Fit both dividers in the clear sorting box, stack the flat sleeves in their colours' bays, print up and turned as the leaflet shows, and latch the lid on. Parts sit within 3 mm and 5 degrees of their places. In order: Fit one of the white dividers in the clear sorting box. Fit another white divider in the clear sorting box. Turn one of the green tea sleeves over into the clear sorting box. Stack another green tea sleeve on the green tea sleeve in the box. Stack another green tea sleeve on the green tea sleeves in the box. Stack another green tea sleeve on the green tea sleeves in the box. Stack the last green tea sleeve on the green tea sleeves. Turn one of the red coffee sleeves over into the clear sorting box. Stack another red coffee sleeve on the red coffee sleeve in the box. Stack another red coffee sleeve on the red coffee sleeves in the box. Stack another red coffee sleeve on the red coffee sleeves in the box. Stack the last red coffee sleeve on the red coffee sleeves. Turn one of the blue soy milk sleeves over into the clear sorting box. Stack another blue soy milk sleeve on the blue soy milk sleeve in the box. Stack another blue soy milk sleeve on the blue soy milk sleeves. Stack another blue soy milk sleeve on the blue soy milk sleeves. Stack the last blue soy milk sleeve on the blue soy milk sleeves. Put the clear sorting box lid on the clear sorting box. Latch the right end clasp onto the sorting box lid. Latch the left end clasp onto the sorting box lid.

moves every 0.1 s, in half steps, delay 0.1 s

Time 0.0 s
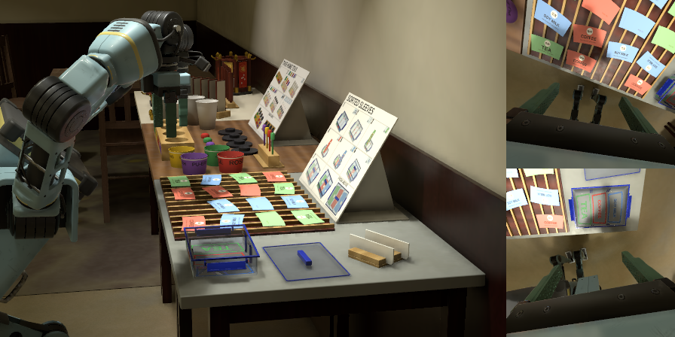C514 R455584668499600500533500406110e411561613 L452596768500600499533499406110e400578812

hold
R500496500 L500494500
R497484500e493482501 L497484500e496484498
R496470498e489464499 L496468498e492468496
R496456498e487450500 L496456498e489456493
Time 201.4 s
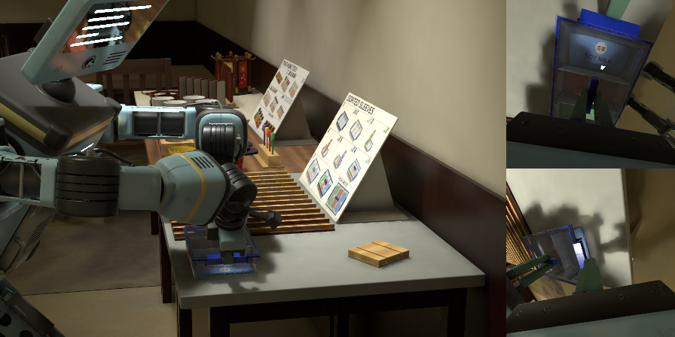C514 R487643631492585551514552416000e438580549 L484641662500600500402500482013e477592738

R500496500
R501500489504500502500
R504510479507500502500
R503520482507500502500
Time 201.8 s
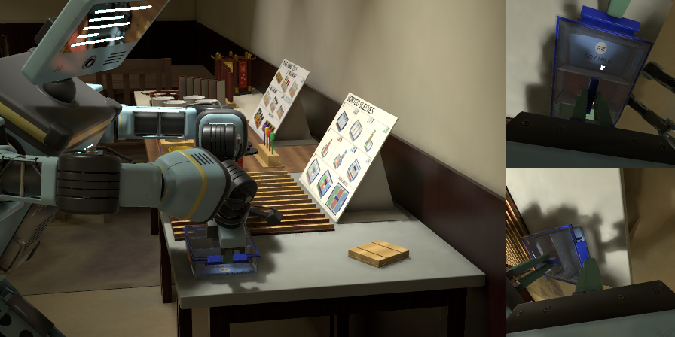C514 R487643630492586551514552415000e438579550 L484641662500600500402500482013e477592738

R502524493506500501500
R501514507500500500500
R500502513493500498500
R498492514488500497500e513468520
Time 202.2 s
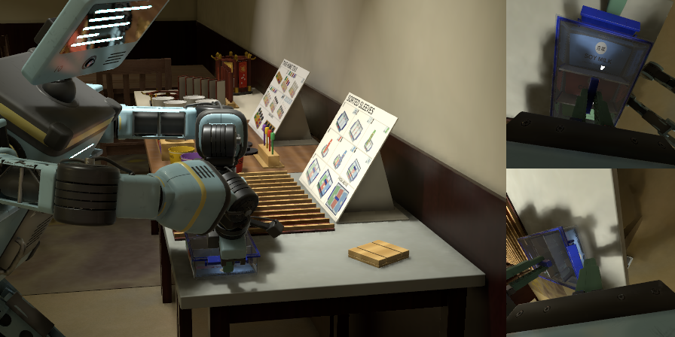C514 R488646630492585552514553416000e437583548 L484641661500600500402500482013e477592738

R499488511483500498500e512460521
R499490511486500498500
R499494511489500499500 L500512497
R500496516 L499512493
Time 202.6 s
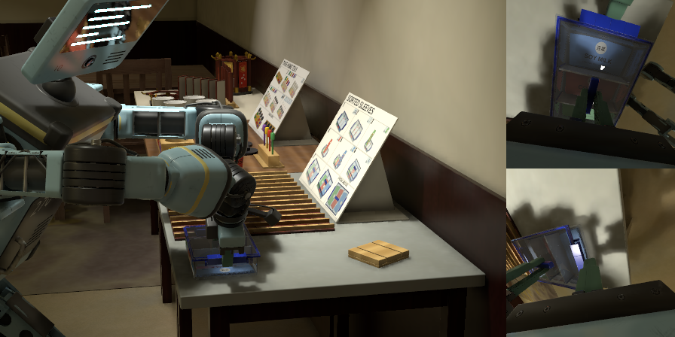C514 R487645631493590543514544411000e440577552 L484641661500600500402500482013e477592737

R499498518 L501512489
R498498520 L500512484
R498500520 L501512482
R496500521 L502510483
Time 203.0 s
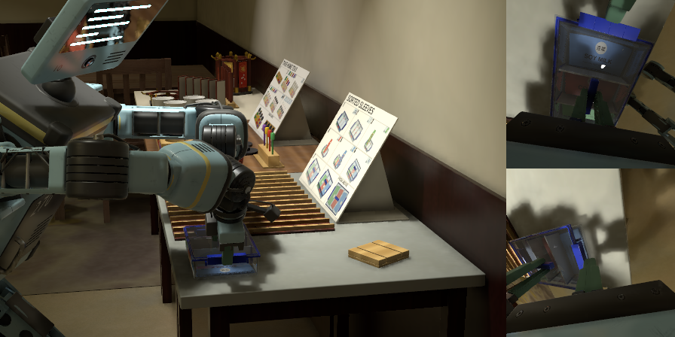C514 R487644632494591540514541410000e441575554 L484641661499600502402500482014e477592736

hold
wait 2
R499500511 L499510493
R501500502 L497508500
R502502496 L498504501
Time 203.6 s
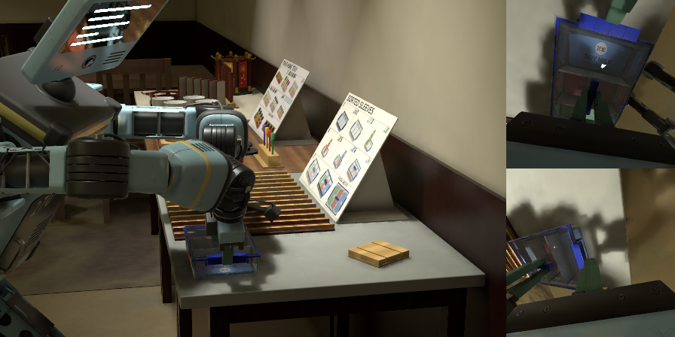C514 R487644632494591540514540410000e441575554 L484641661499600502402500482013e478592736

R503500490 L498500501497502502513
R501500492
L500500500
hold
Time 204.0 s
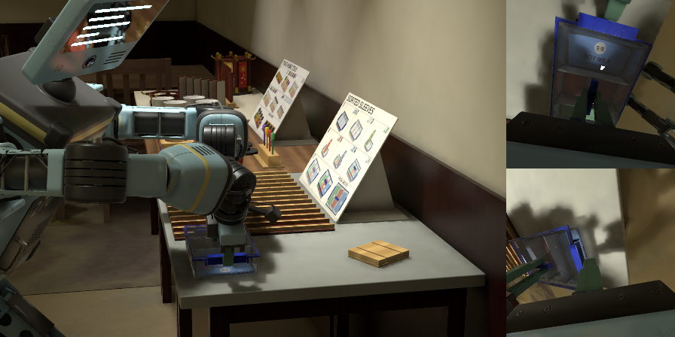C514 R488644631493591542515542410000e440576553 L484641661499600500402499482013e477592737

hold
hold
hold
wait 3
L500496500
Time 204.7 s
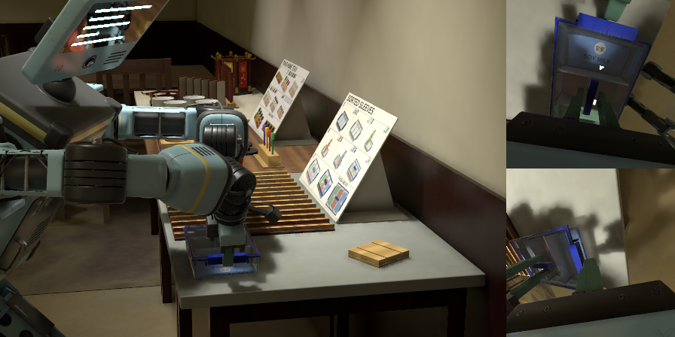C514 R487644631493591542515542411000e440576553 L484641661499600499402498483026e477592738

L500480500e501482502
L500462503500496500494
L497464515494482505500
R500496500 L491476527486468508494
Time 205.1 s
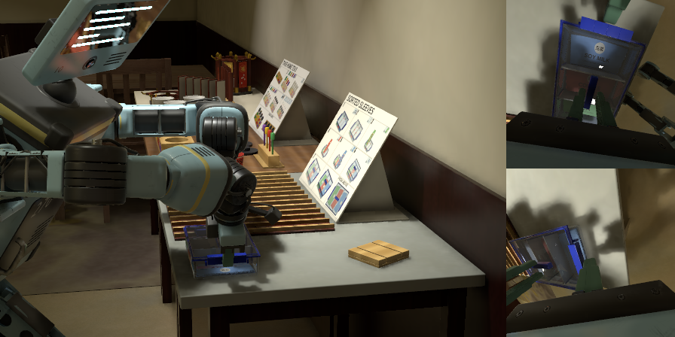C514 R488644631493591542515542411000e440576553 L484636662498600499402498480020e478589738

R500484503494500499500 L489490537482460512500
R497470512489500499500 L490496539480454513495
R494472541485500497500e521454545 L490500542481452515500
R488484568482500497500 L490500542481454515497
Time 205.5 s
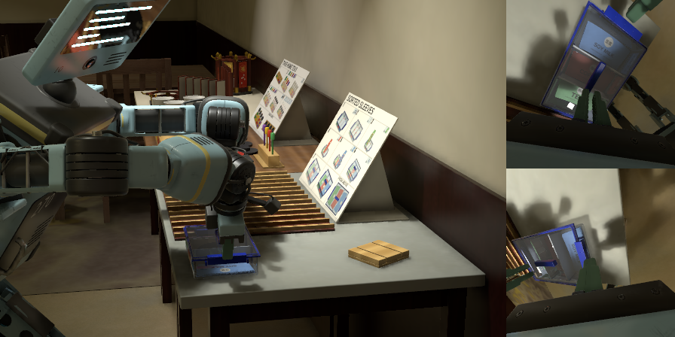C514 R487640633494593537515538408000e441573554 L482633669492598484414485452008e475592751

R487494580482500497500 L491500540481454515500e466514579
R489500576485500497500 L491500540478452515497e458510579
R493510549489500499500 L493500539480452513500
R494520525 L491500540481452515500
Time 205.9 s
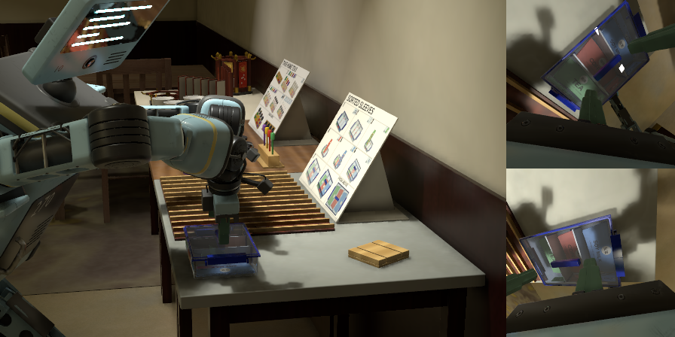C514 R485639649496597525516526405000e447565569 L480633678491594466438468428000e467595768

R497518512 L493498539480452516500
R499512511 L494498541478452515500
R501508507 L495498542480452513500
R500512503 L495498542481454515500
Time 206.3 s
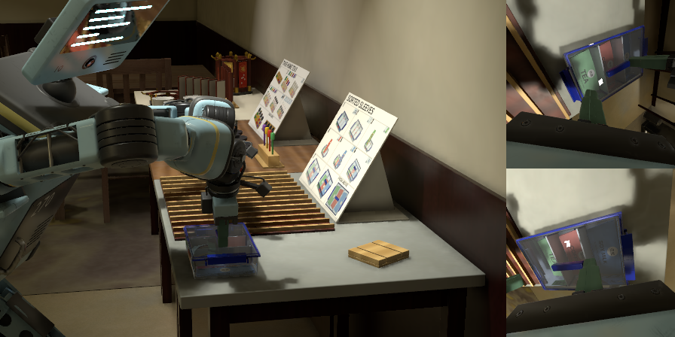C514 R484642651496597524515524404000e450565574 L479633687497587450471451418000e456598784

R498512501 L495498542481454515500
R498512501 L497506541480454513500
L499528534483462511500
L500550526489474509500
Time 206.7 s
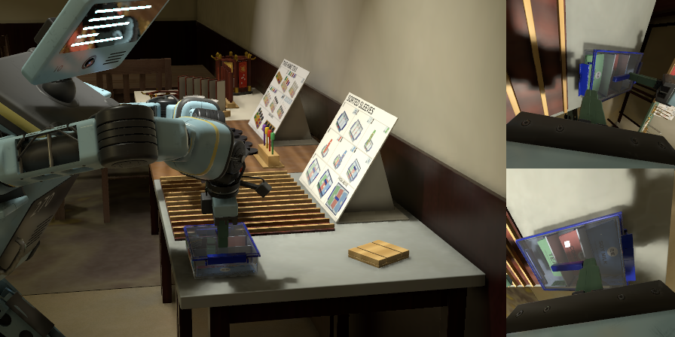C514 R484642651496597524516524404000e450566574 L478634696508579439504438421000e440598797

L500552513494486505500
L499540506498494501500
L501522502
L500508500500500500500
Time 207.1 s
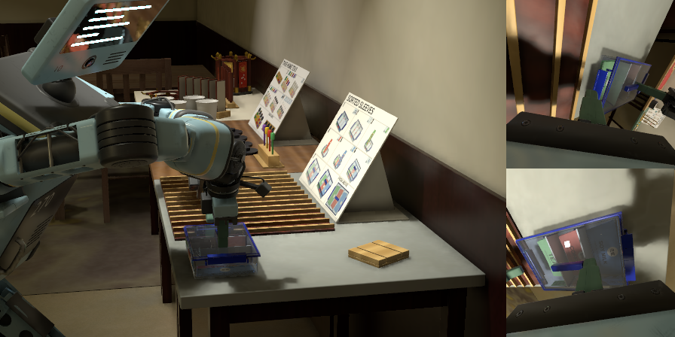C514 R484642651496597524516524404000e450566574 L477644699511577437514436425000e434599801

hold
hold
L503500500
hold
hold
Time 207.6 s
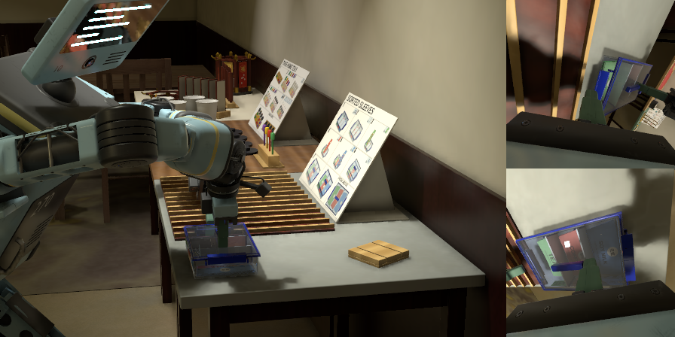C514 R484642651496597524516524404000e450566574 L477644699511577437514436425000e434600801

hold
R498512501 L504510499
R498514501 L508522494
L508526488e515506490
L505524483
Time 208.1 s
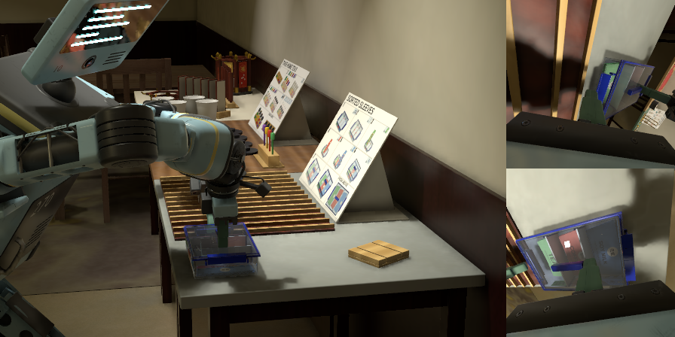C514 R484642651497597524516524404000e450566574 L478647698511577437514436425000e434601800

L505518483
L503514485
L503506488
L503498490
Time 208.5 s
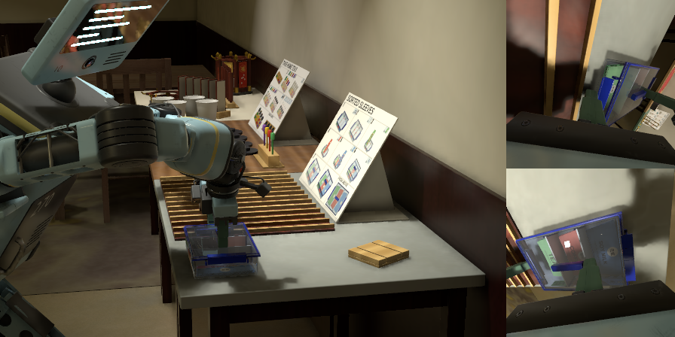C514 R484642651497597524516524404000e450566574 L479650694511577437514436425000e438602798

L502490496
L502484499
L501478502500500500500
L502478499503500500500
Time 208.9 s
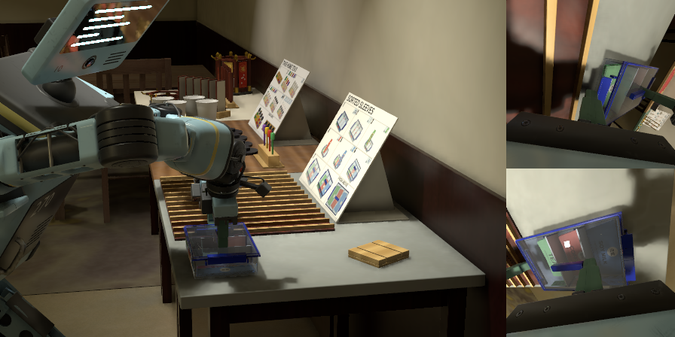C514 R484642651496597524516524404000e450566574 L479649695511577437514436424000e438602798

L502476496506500501500
L503474490508502501500
L503478485511502501500
L503486485514500502500
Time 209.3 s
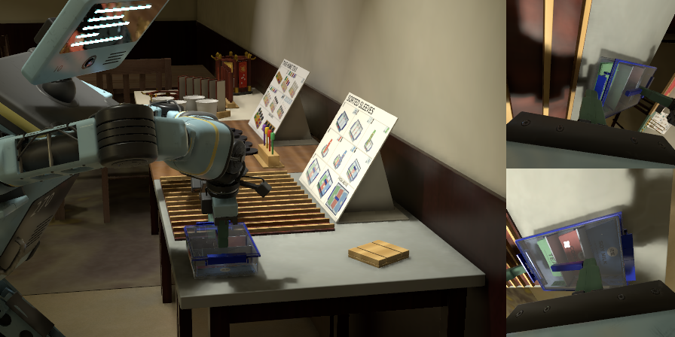C514 R484642651497597523515524404000e450566574 L479644695510581442514442420000e440601797

L503494485514500502500
L504496489511500501500
L500494497507500502500
L501492507
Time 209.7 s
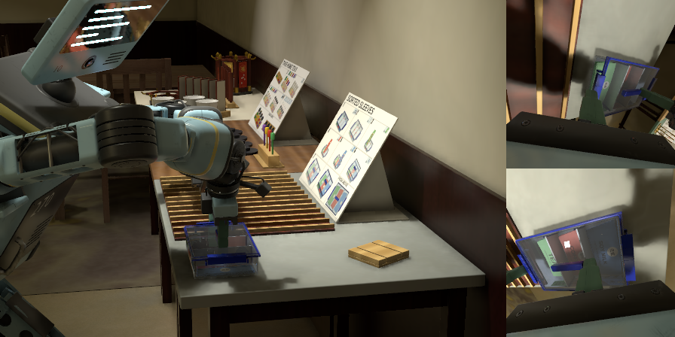C514 R484642651497597524515524404000e450566574 L479641693509586450515450415000e447600792

L498498517497500500500
L497508522493500498500
L498520517492500499500
L499522506494500499500
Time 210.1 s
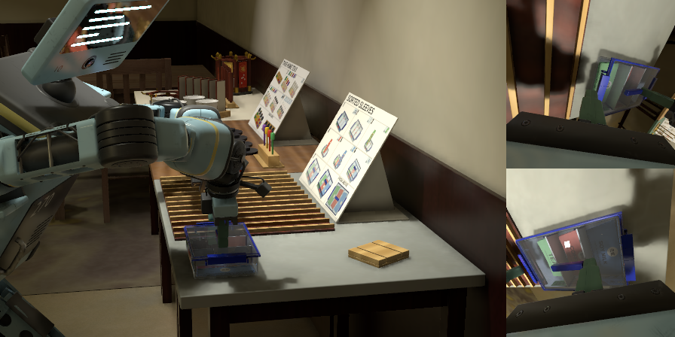C514 R484642651497597524515524404000e450566574 L479642696509585448515447416000e444599794

L501514494500500500500
L503502488508500501500
L504494486512500503500
L504488489515500503500
